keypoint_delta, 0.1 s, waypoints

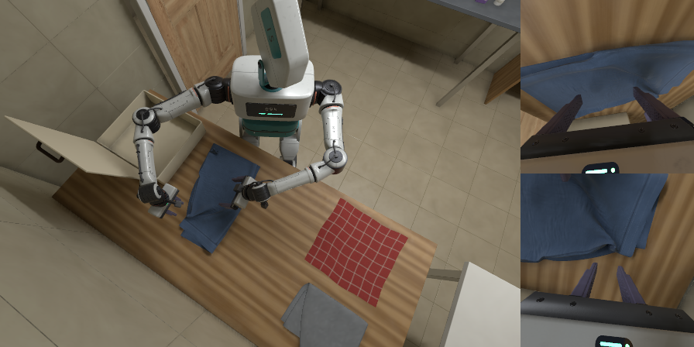R -392 1044 206, 2 100 -1, -44 0 -90, 47. L -164 1055 281, -60 77 21, -40 -6 -91, 121. Base. Camera 1119, -1 94 33, 100 1 0

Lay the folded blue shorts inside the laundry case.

R502500529502500509490500495 L501493495487489523525515489 B500500500
